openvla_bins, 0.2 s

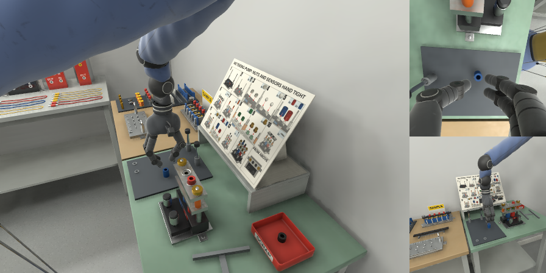R -139 75 832, -4 86 50, -92 16 -35, 26, tips 0 -25 177, 15 23 178, -15 23 178. Camera 1435, -2 -85 -53

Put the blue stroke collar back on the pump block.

128 135 131 128 128 128 43 128 128 128 128 128 128 128 128 128
